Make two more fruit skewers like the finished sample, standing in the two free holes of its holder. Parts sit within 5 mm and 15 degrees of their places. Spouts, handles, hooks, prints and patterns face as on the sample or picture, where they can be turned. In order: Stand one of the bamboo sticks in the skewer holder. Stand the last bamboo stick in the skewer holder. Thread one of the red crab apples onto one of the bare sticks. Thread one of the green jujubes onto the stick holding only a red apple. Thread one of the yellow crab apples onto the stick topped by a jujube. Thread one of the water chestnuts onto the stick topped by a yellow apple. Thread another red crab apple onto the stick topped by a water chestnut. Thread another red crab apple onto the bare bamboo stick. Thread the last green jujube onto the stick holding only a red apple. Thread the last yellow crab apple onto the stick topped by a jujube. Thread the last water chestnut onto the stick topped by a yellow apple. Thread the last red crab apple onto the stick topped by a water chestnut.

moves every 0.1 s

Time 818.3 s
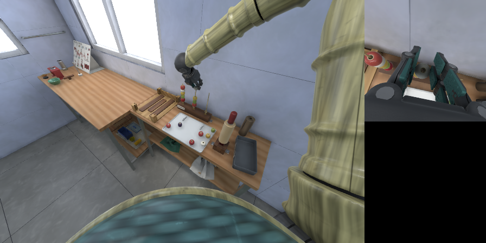C546 R524599429538576552582499442030e574485333 E494546

R501508500
R501516501
R501525503500500500500
R501529504
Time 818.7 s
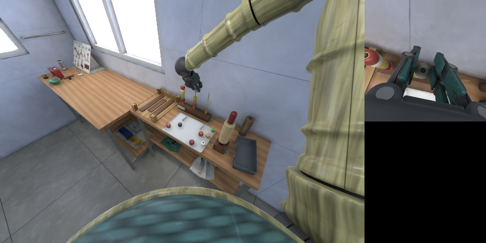C546 R524605430538576552582499442030e572487336 E494546

R501527503
R501522502
R501514501
R501508501
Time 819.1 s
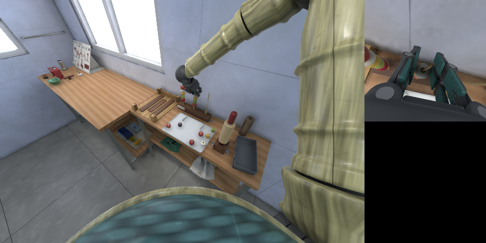C546 R524613431538576552582499442030e571491339 E494546

R500504501
hold
hold
hold
R500503500500500500511
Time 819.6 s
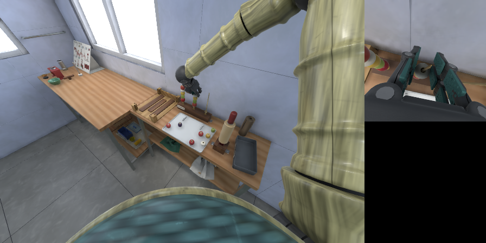C546 R524614431538576552582499442030e570492340 E494546

hold
R501503500
R501500500
R498499497
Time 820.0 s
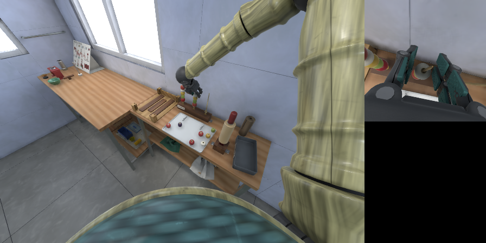C546 R524615431538576552582499442041e570492340 E494546

R494500491
R487501482
R478502470
R475505460
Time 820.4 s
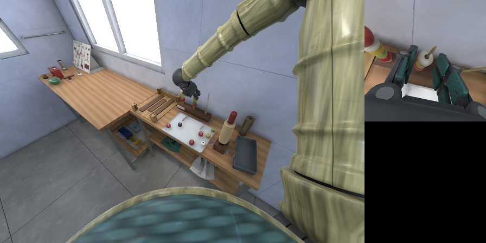C546 R519615423538576553582499442041e567490338 E494546

R479511453
R487515450
R496518448
R500520448
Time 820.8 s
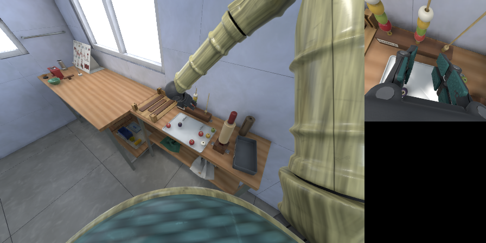C546 R513621402538576553582499442041e561486335 E494546

R500521448
R499521449
R499521448
R500521449
